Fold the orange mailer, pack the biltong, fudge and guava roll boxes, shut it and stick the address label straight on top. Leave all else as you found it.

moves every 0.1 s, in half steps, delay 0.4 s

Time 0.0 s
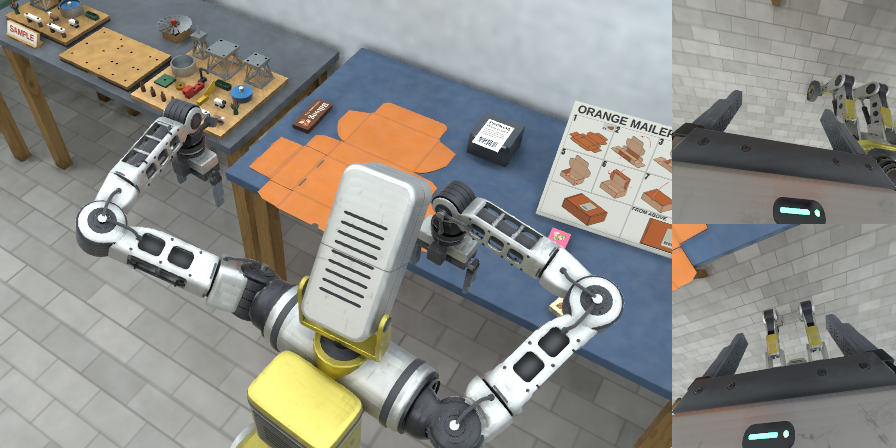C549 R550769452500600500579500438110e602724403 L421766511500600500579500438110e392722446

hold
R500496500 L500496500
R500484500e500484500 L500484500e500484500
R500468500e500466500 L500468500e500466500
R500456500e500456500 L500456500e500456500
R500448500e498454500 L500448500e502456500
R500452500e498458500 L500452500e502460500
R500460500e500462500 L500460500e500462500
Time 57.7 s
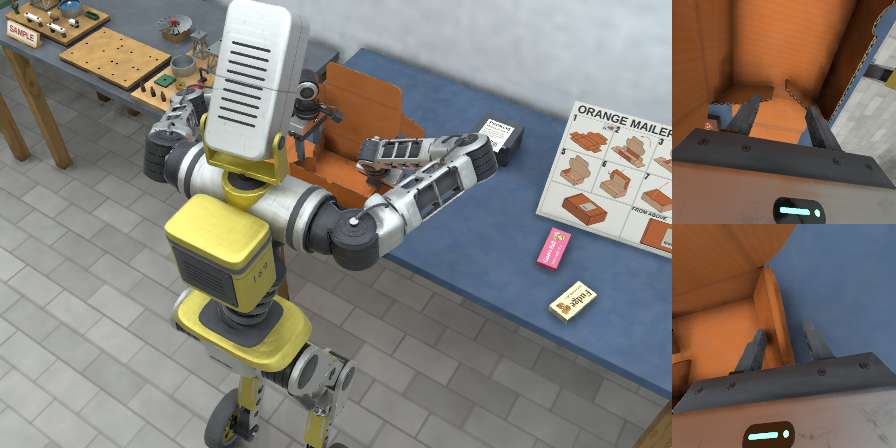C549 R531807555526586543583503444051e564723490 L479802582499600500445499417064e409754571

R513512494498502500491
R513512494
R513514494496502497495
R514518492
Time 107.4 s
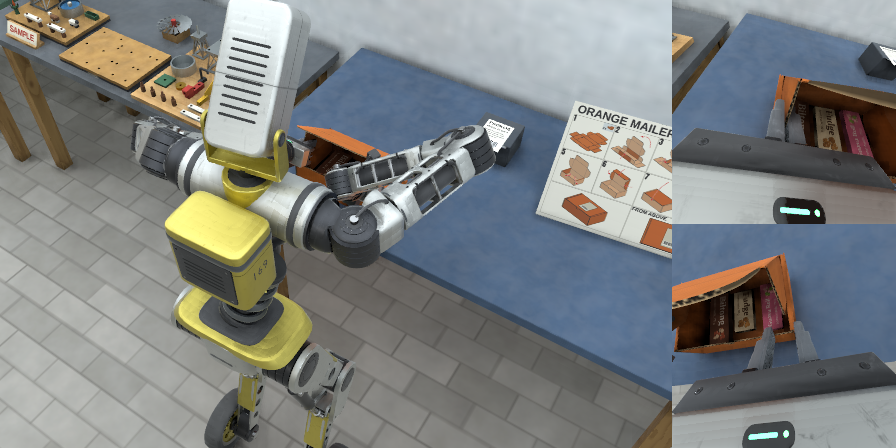C549 R518789534533574558585504447028e564718491 L482793583551543574582502442002e383766557

R463420542486500510500e467458514
R466434559488500508500
R479468565493500505500
R494502562
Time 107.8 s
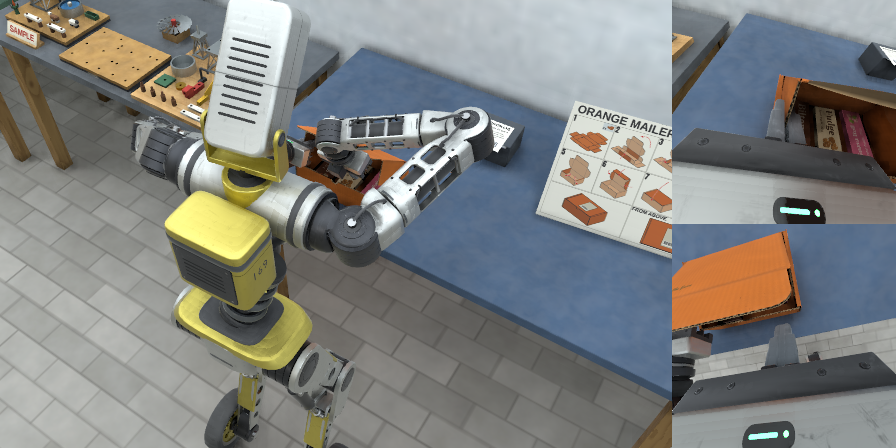C549 R508772532525590536582500443000e561706490 L482793583551543574582502442002e383766557

R504524544
R508532522
R506522509
L500504500498500502524
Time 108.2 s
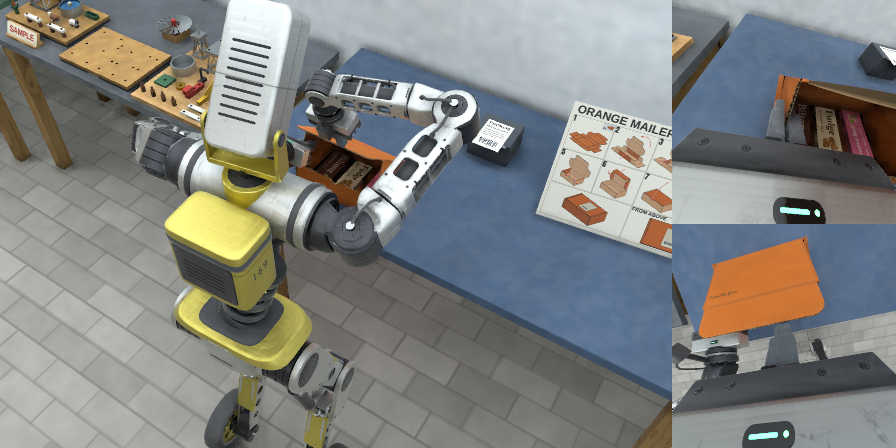C549 R501758543519594528583500444000e554700494 L482793583551543574582502442002e384767557

L500504498
L496502491495500503524
L475496469482504507500e481478504
L455494447467508514500e462458507
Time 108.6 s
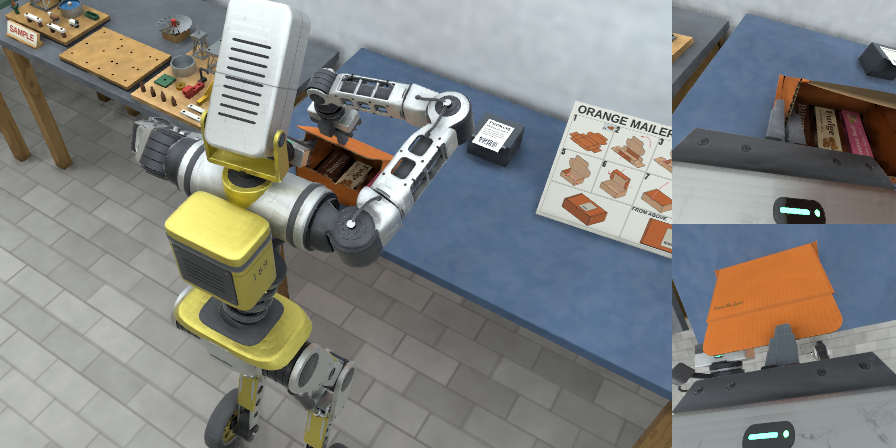C549 R502764549519594528583500443000e553704497 L482793583551543574582502442002e383767557

L446494451456512516500e446438506
L448492474453516513500
L454490507454520507500
L461488535456520504500
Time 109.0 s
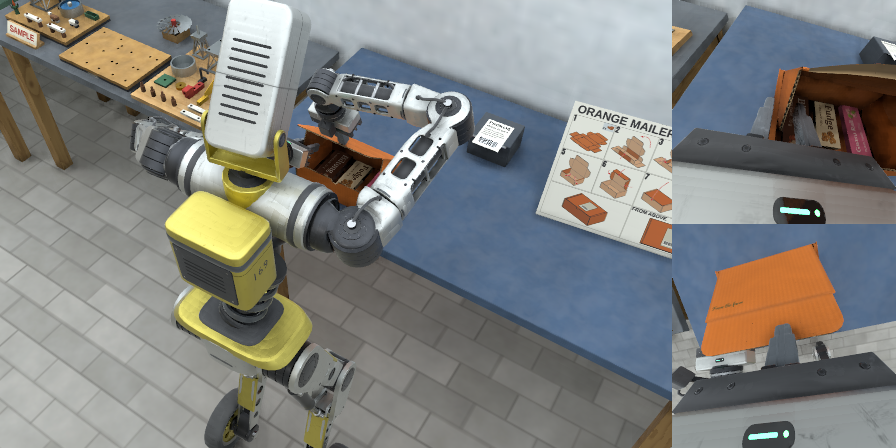C549 R503764550520594528582500443000e553704497 L480793580551549571581500442028e382765558

L469484545464518499500
L484486530478510496500
hold
hold
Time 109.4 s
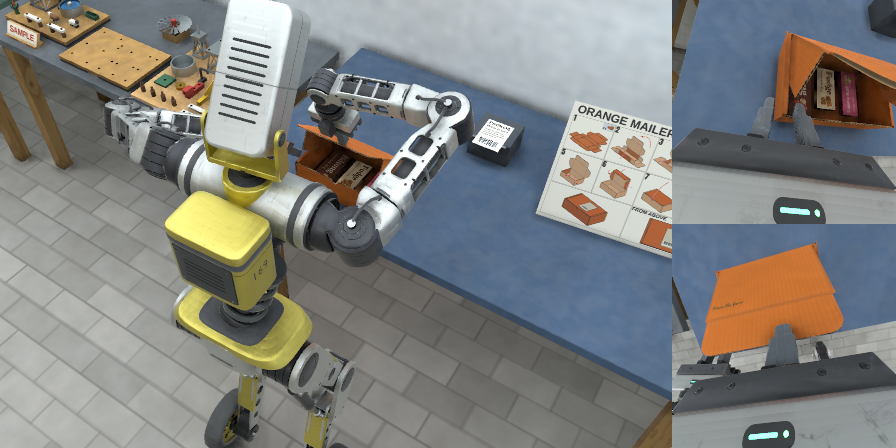C549 R503763550520594528582500443000e553704497 L469792574552573544574487434028e369749557

R498504498 L505500505498500502472
R492520488 L527496530489500506500
R486538477 L553490555482500511500
R483546472 L567488562477502514500
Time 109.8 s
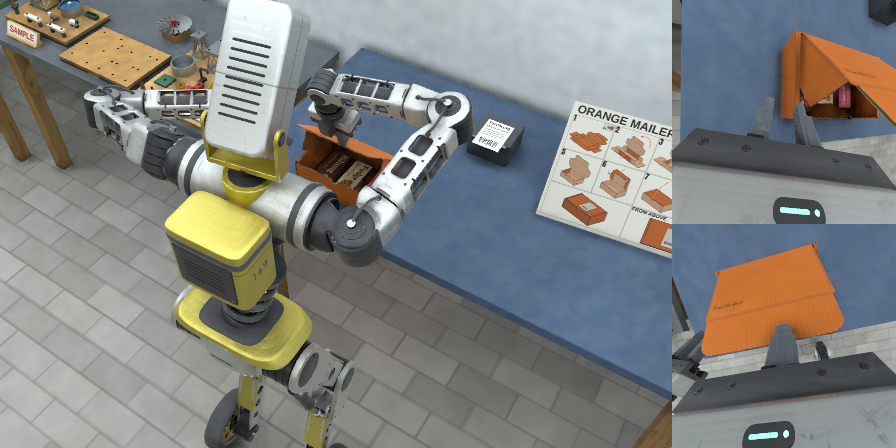C549 R503763550520594528582500443000e553704497 L465790580556578527569474432028e363741555

R483548474 L573488557475504512500
R482548476 L581494536482508511500
R484550477498500502500e494518511 L589502513490512510500
R486552479 L593508492497516507500
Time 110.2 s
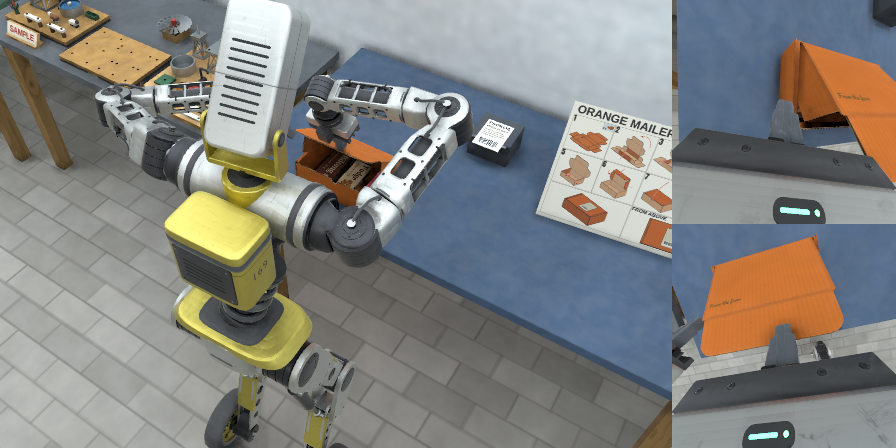C549 R501767547520594528582500443000e553706498 L471789586553583521570472434000e371744561

R487552481498498502500 L594512477499516506500e595500514
R489552484496498501500 L593516471499518506500
R492554488495500503500 L591518471501518504500
R494556491 L576534474501514504500
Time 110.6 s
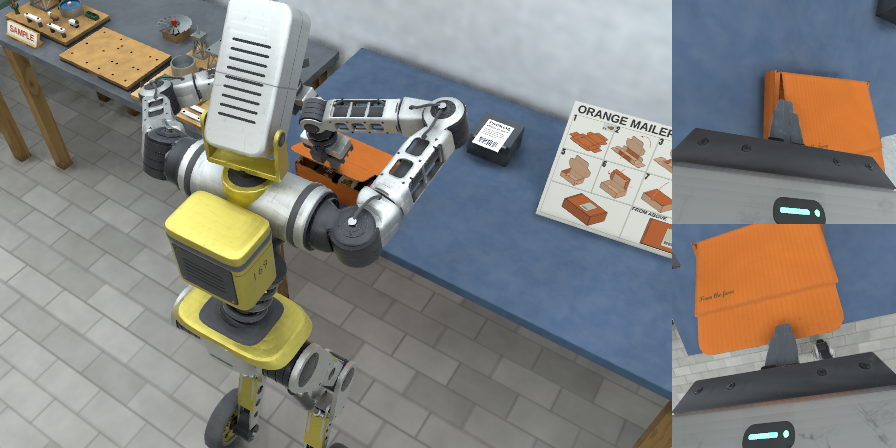C549 R497778542519594528582500443000e552710500 L488788594546589505568469434000e395747570

R496556491497500504500 L555550478500510502500
R497560495493500505500 L529550489500506500500
R498562498493500505500e499534504 L509542498
R498560500e493530507 L500524500
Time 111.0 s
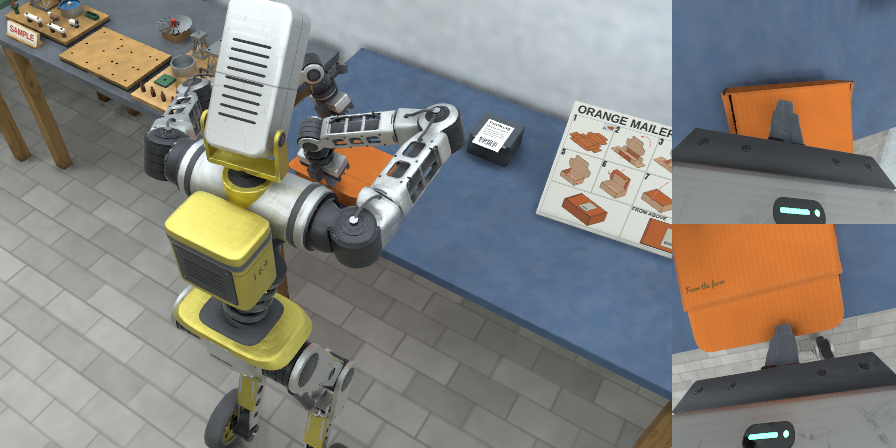C549 R495790538518595526583499444000e551716503 L509791589542591498560471425000e416748572

R498558498498500502500 L500522500
R500556498
R502550500
R504538503
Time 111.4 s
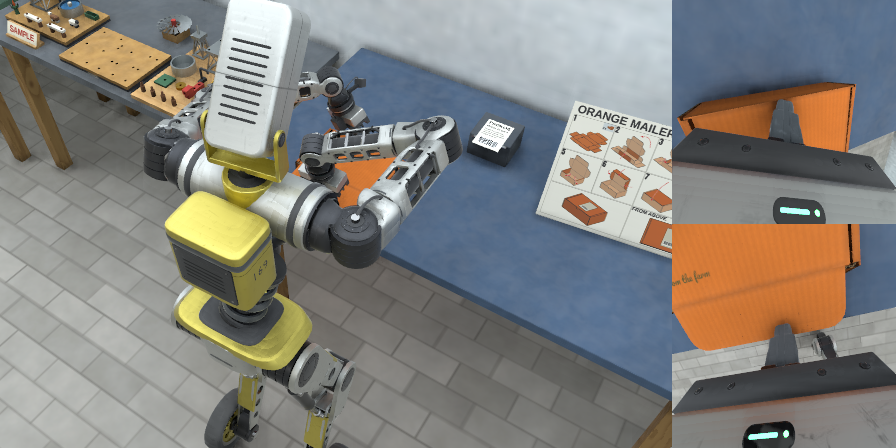C549 R494802537515596522583500444000e550724504 L517799586541591496556471422000e424751570

R505524507
R508508512
R513496519
R516484523
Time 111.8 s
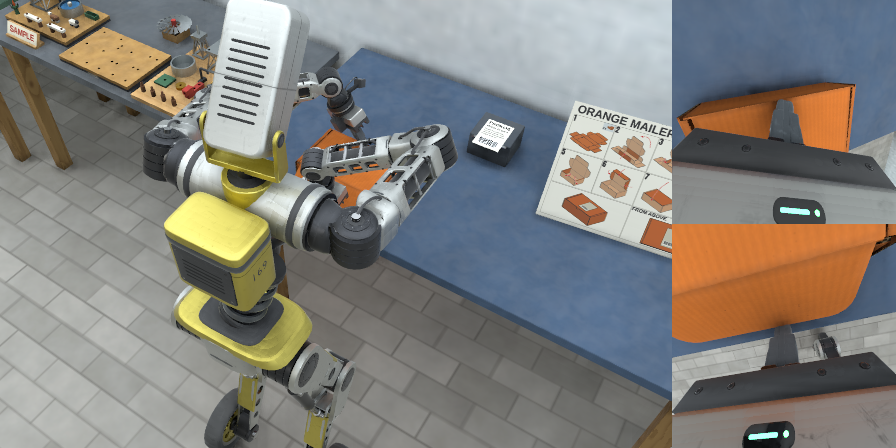C549 R494813537515596522583500444000e549731505 L517799586542591496556471422000e424752570

R517472526
R517460528 L495520493
R517452526e509464496 L493520493
R514446523e507460495 L493520493e500506498
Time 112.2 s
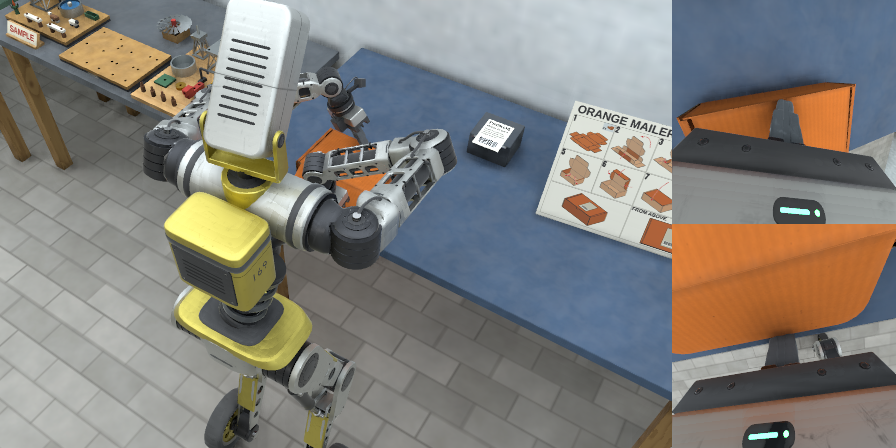C549 R495816538515597521583500444000e549733505 L517799586542591497556471422000e424752570

R512444521e507462493 L494520491e500502500
R515446525 L494518491e500502500
R522452535 L494518491
R532470547
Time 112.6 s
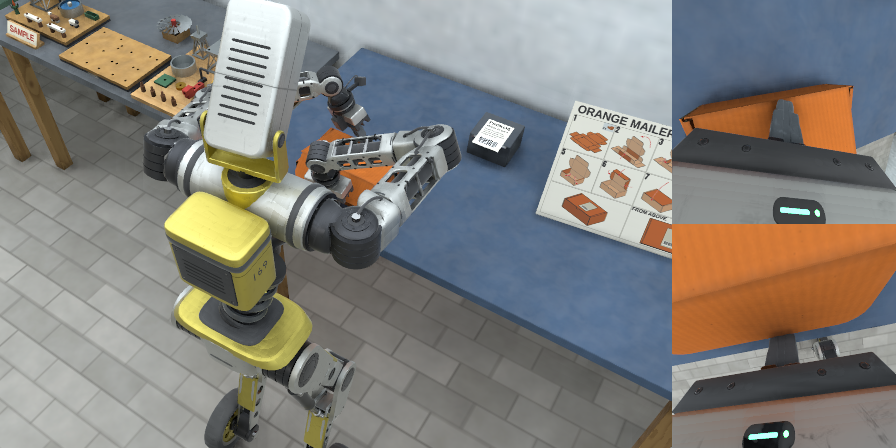C549 R497809541514597521583500444000e551728504 L517798587543590498556472422000e424751570

R535492552
R523514537
R509526516
R502522502
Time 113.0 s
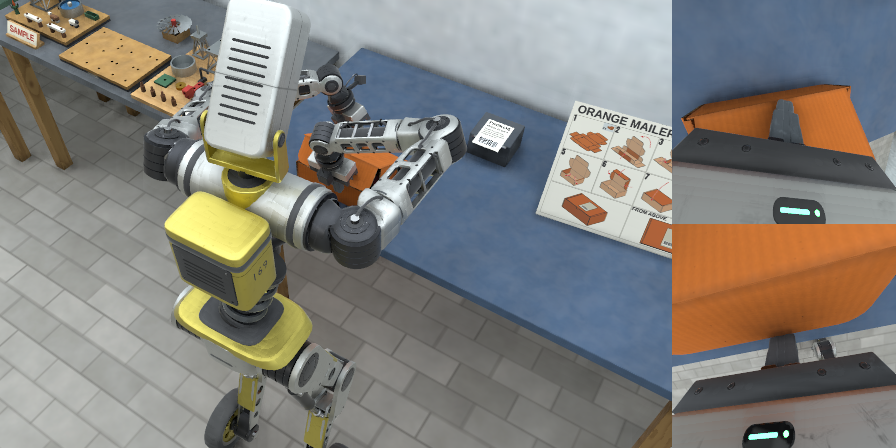C549 R500799545515597521583500444000e552721502 L518797587543590498556472422000e424750570

R502516500
hold
hold
hold
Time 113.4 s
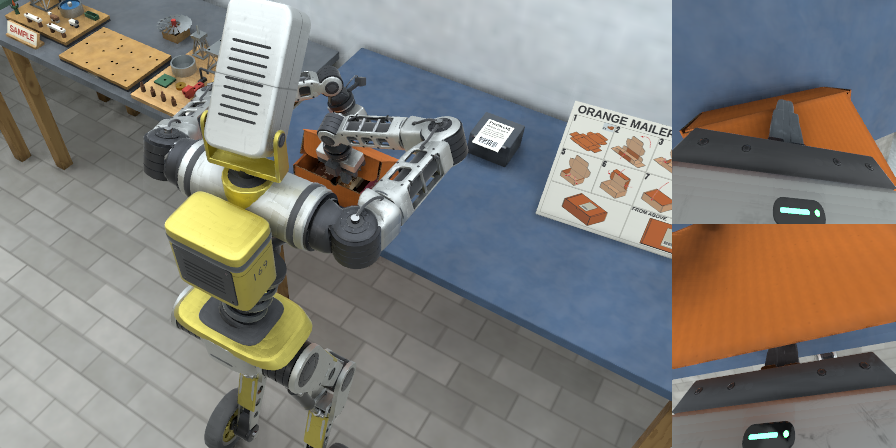C549 R504800552515596522583500444000e553723502 L517798586542591497556472422000e424751570

L491478492
L485442485495500505500
R502504502 L477428473493496507500
L466442457488494508500
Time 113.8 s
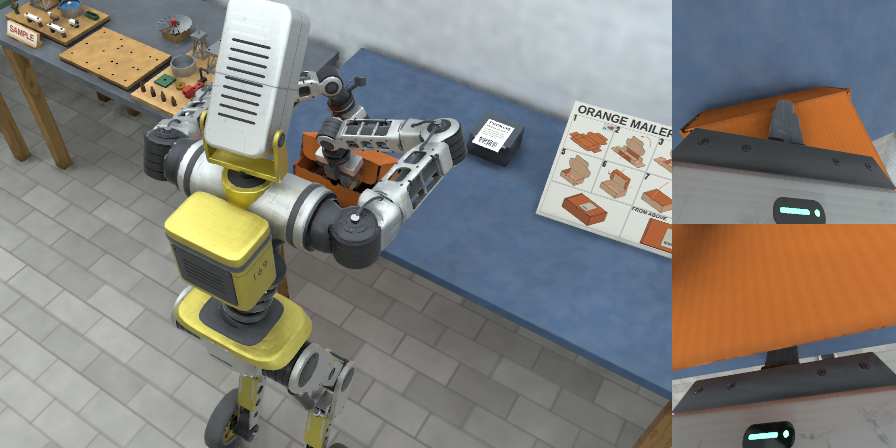C549 R504801551515596523583500444000e553724502 L517798586542591497556472422000e424751570

L468480457
L478518467
L484532477498500502500
L489530484
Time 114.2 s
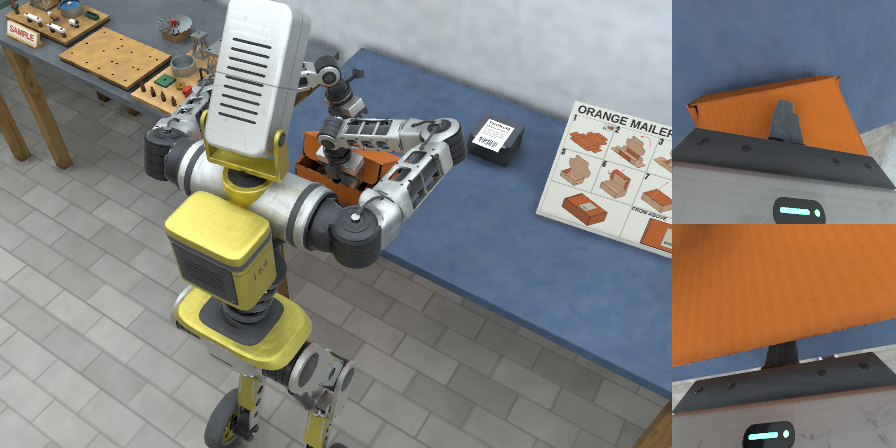C549 R504802552515596522583500444000e553724502 L514788583539592495558471424000e422747572

L490534486
R502494502 L490540486
R498474500 L489544486
R495456493 L492538490
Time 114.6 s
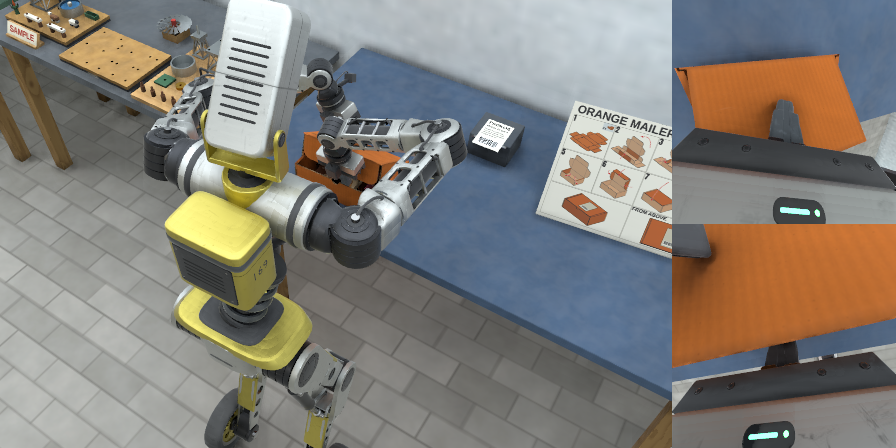C549 R504802552515597522583500444000e553724502 L509788576538592492560469426000e417748572

R490446476e506460491 L497528495
R493440462 L497530495
R509444453 L497534495e498506498
R527454446 L496530497
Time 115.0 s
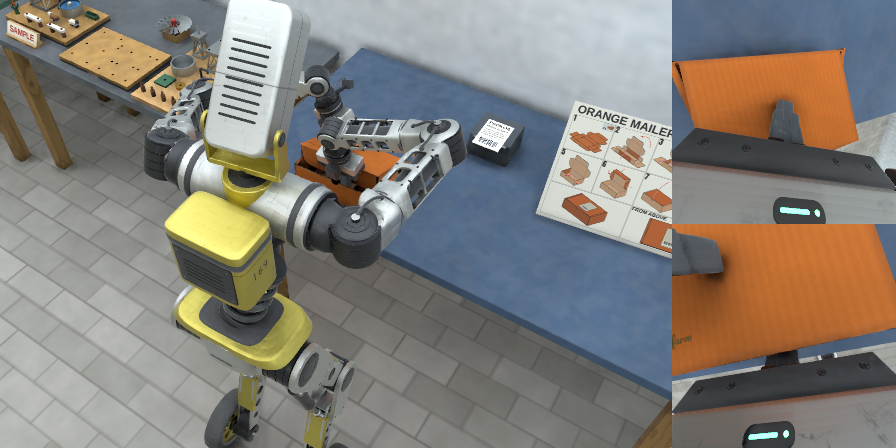C549 R504801551514597521583500444000e553724502 L508792573538592492559469426000e415750571

R537460444 L498520500
R537464446 L500518502
R523478468 L500514502
R508494489 L500510502
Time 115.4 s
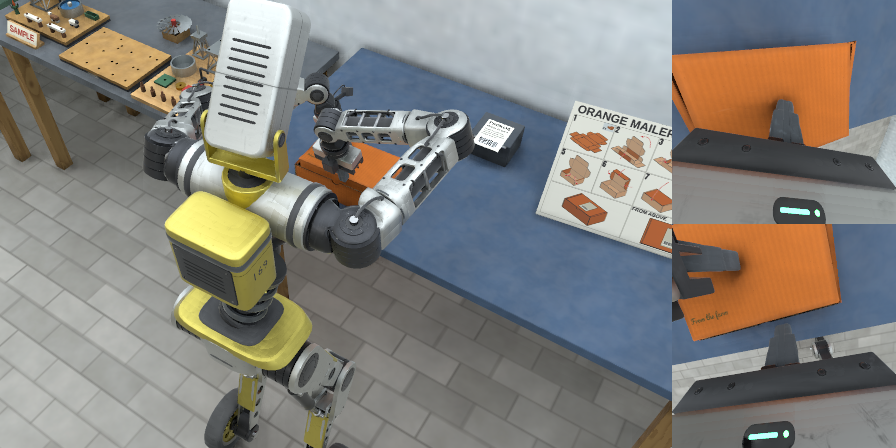C549 R503789544515597521583500444000e556716498 L507797573538592492559469426000e415752571

hold
L500510502
hold
hold
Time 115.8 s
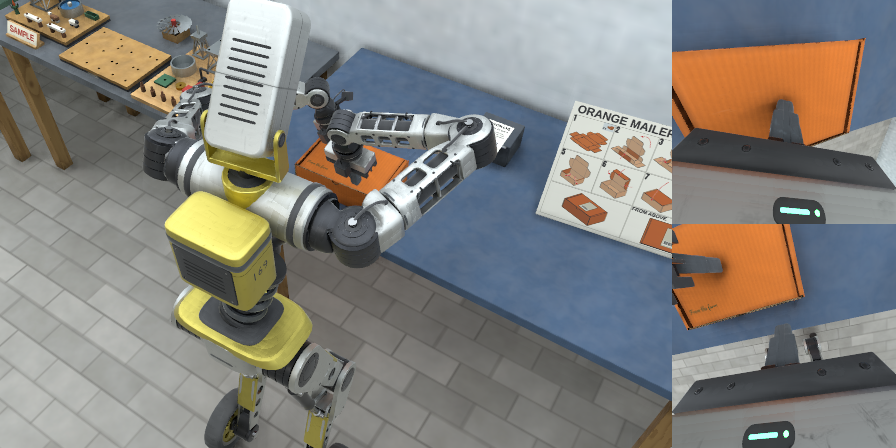C549 R510782533515596522583500444000e564711489 L507800572538592492560469426000e415753570

R541506520500484480524 L500466502
R582512538501470462500 L500430502
R596512543503464454500e496482497 L502440500
R596510543501464453500 L500478498
R595508547501464453500
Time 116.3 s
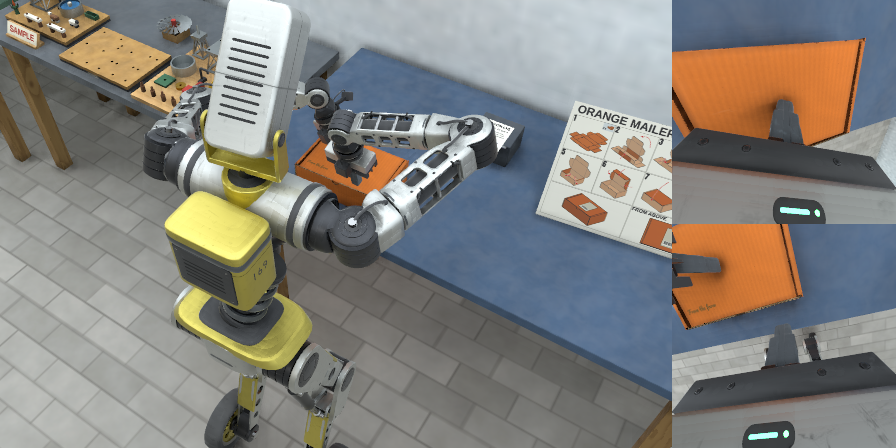C549 R511782533516596522584498445000e564711489 L507799572537592491560469426000e415753570

R595510547503464452500
R595510545503462452500e500494498
R591508546501462453500e507508495
R591506548503462454500e524536482
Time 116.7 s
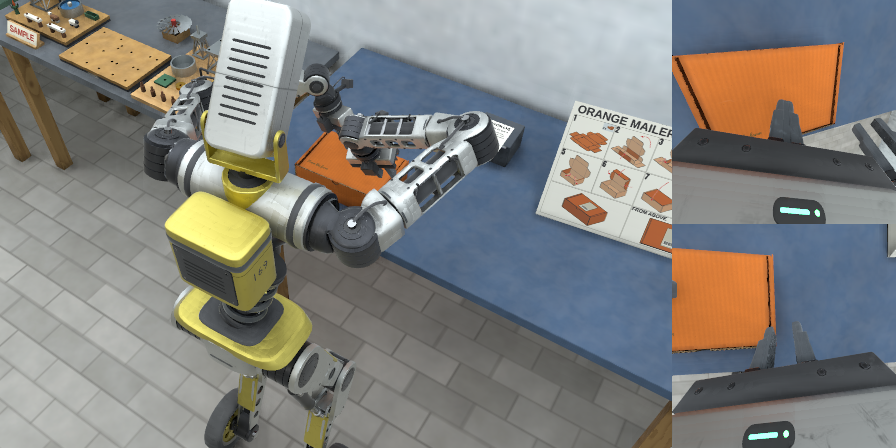C549 R532785543541586530590469468024e563709488 L507790572537592492560469426000e415749572

R591510546503464454500e531558475
R589510546503464452500e532562470
R587508547503462452500e532564463
R587508547503462454500e531566457
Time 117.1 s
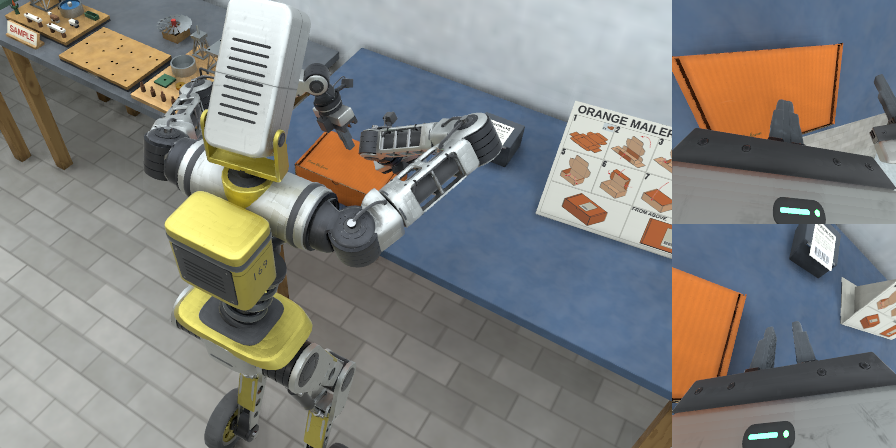C549 R552787553558568545579439492024e564709488 L507790573537592492560469426000e415749572

R587508545503464454500e524564458 Le502498500
R585508545503464454500e517554463
R579514546502464456500e509552473
R567534545501472465500e494554501
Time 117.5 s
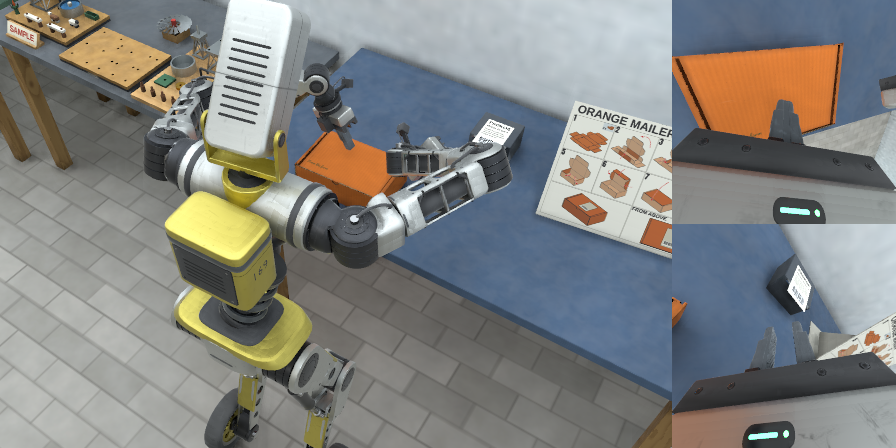C549 R572789564563545563552415509024e571722481 L507790573537592492560469426000e415749572

R549552540500484480500
R524538525502492492500
hold
R500502500
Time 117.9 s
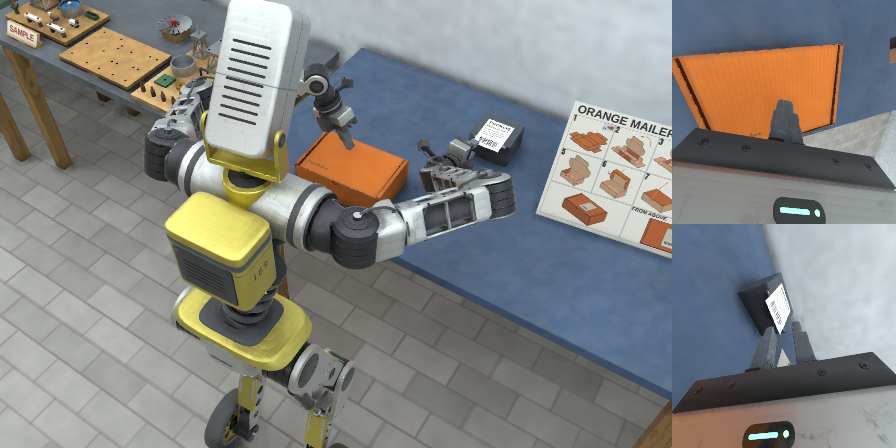C549 R590791574557524579518403517024e574734474 L507789573537592492560469426000e415749572

hold
R503502507
R517506530
R531512549
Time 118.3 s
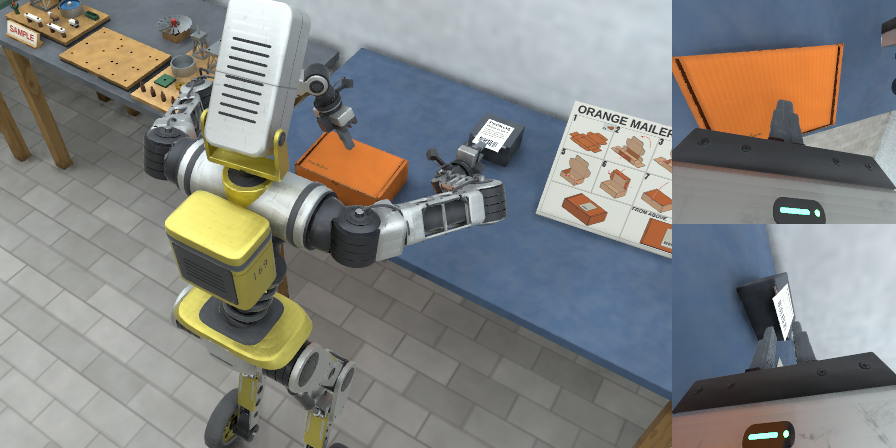C549 R594797578554520582511402517024e572741477 L507790573537592492560469426000e415748572

R528512544
R517508526
R508502510
R502502502
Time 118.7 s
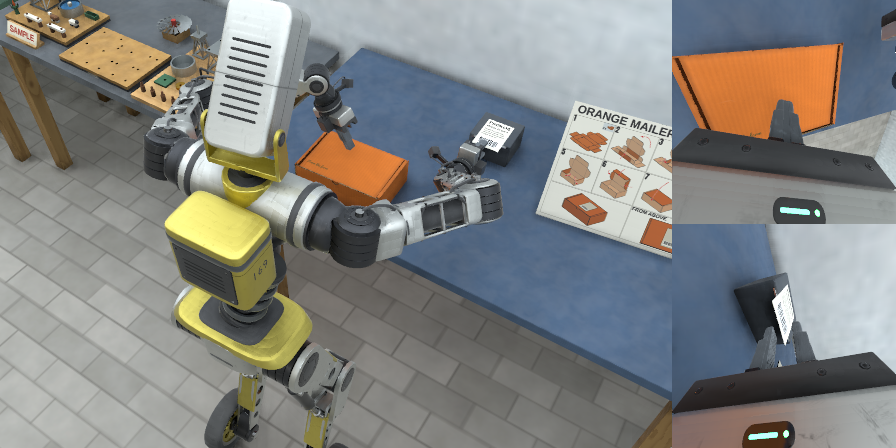C549 R597798582554520582511402517024e570742479 L507790572537592492560469426000e415748572

hold
R500500500500500500476
hold
hold
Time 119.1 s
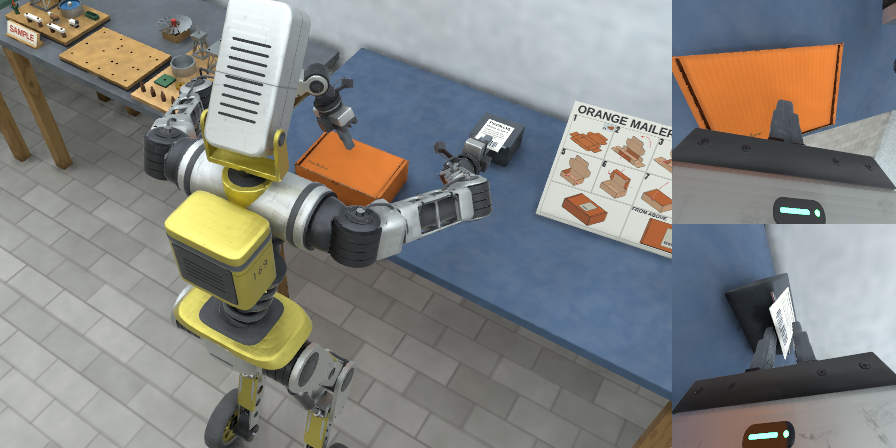C549 R601800587554521582511402517024e566746484 L507790573537592492560469426000e415748572

hold
hold
hold
R500492500 L475490524501490515534
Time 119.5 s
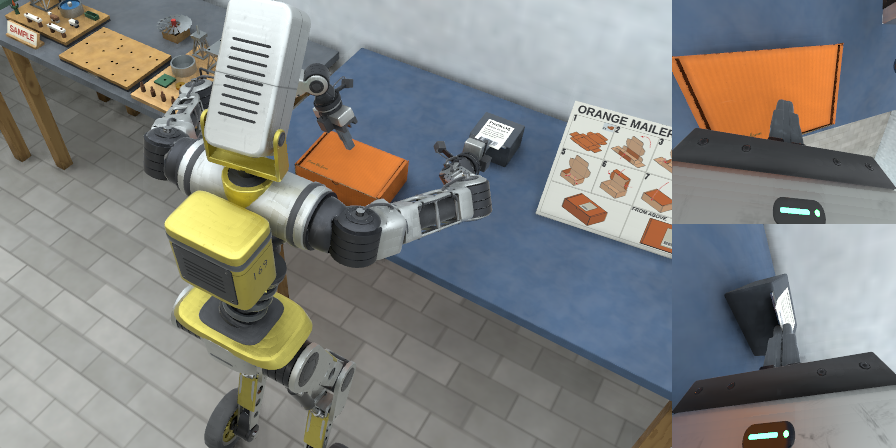C549 R600799587554520582511402517000e566746484 L507790573537592492560469426000e415748572

R500476500 L452480548503478529500
R498440500e518450489 L443476554502472533500
R491414496 L443476552501472535500
R460426484 L441474552503474535500
R428458472 L446476549504476533500
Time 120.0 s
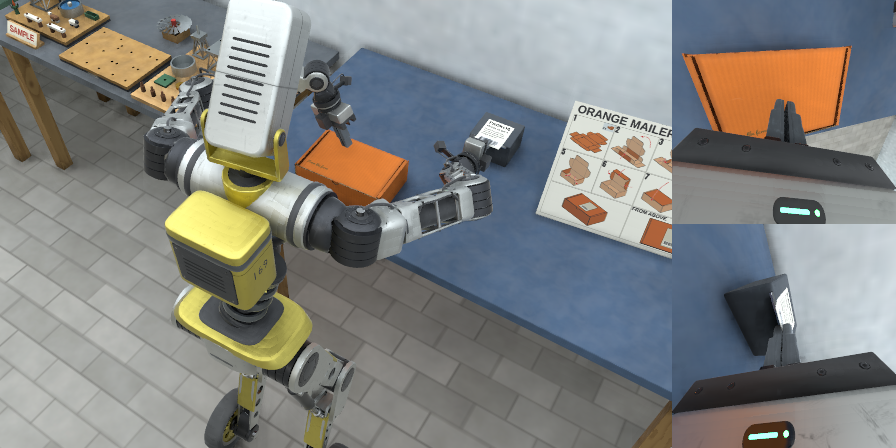C549 R600798587554521582511402517000e566746484 L504788576531595494566474429018e415747572

R409482466500498500500e511478484 L468486530502484521500
R403496463e505490493
R401498465e502496500 L500500500e502494500
R401492467e494496509 Le498486502
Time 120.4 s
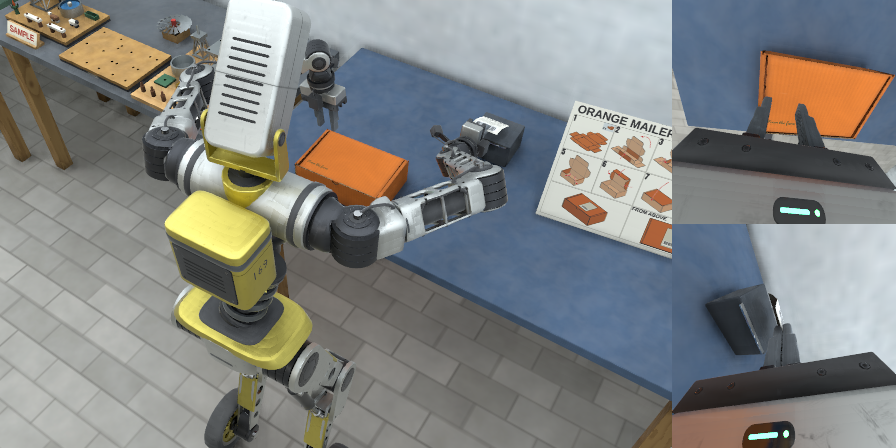C549 R594784585554521582512402517000e571734480 L491783588506600500583495444034e417739574

R399480474500498498500e490492518
R398472478
R403458485
R406450490
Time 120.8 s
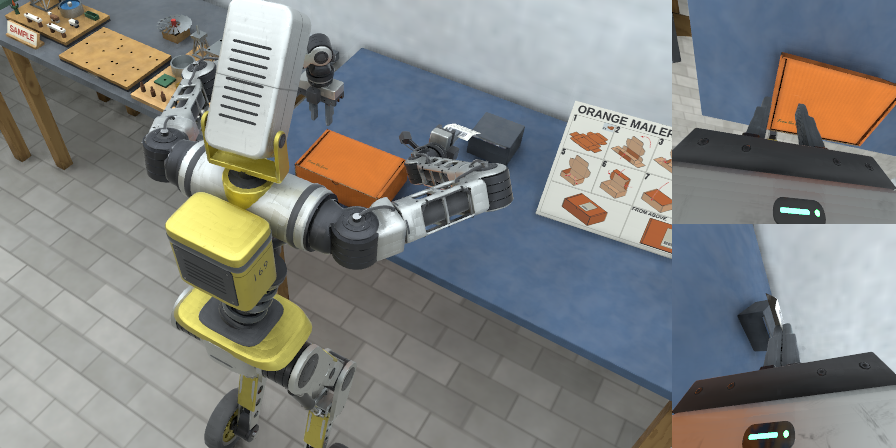C549 R573782577553521582512402517000e573731478 L488781590500600500585500448034e419737574

R404452492e473482544
R402460491500498500500e464488550
R400478489e457502553
R399502485e448522557
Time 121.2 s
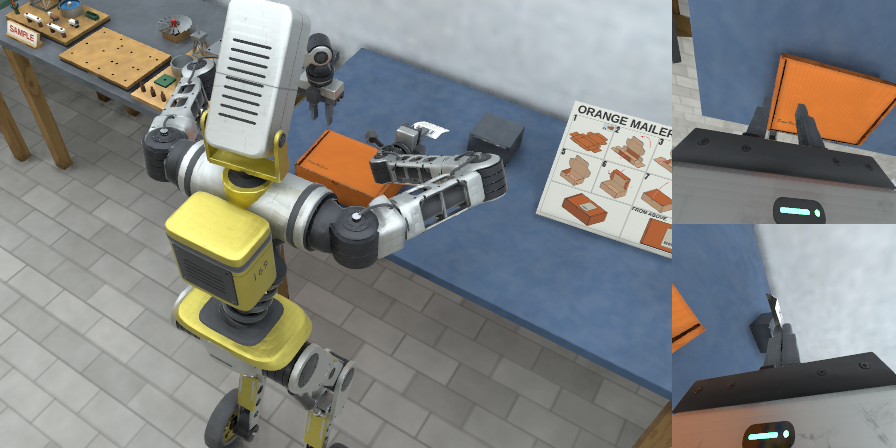C549 R552775572552521583511402518000e570729482 L488782590500600500585500448034e418736574

R402526481e440536558
R406542480e437544553
R410552479e434552546
R417558478e432558538
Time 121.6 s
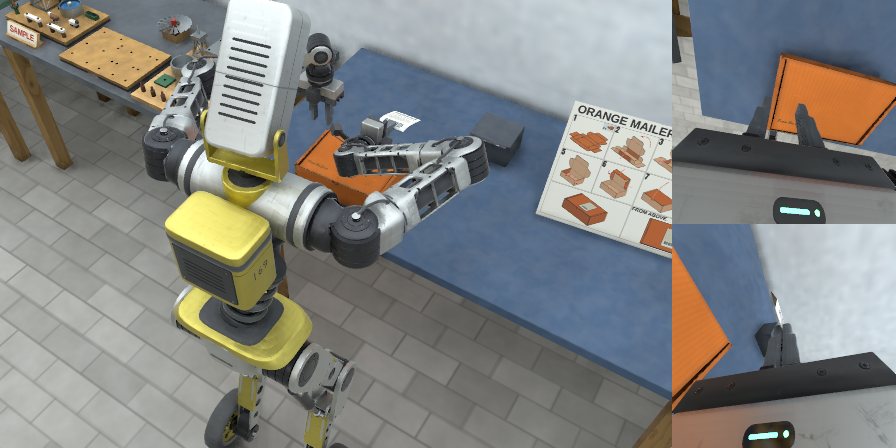C549 R530768570551521583510402518000e563728493 L488781590500600500585500448034e418736574

R442558485e447552522
R469554492e470538508
R490534498500498500500
R498512500
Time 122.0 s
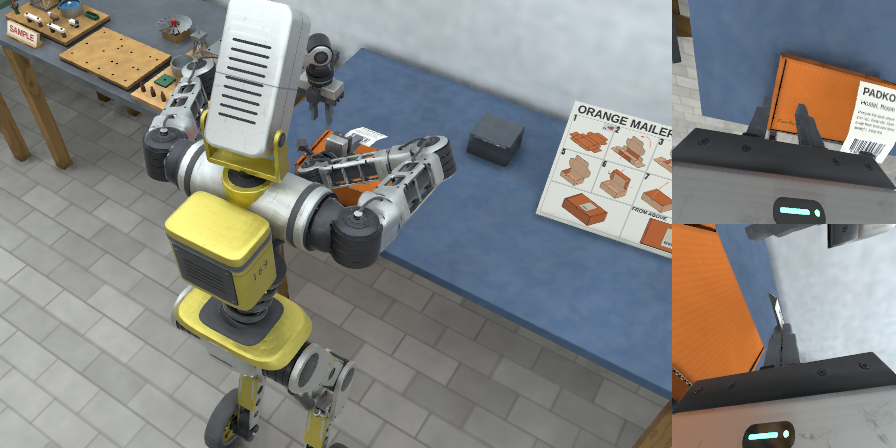C549 R510778565551521583510402518000e549737504 L488782590500600500585500448034e418736574

hold
hold
L524512490
R500504500 L549524479
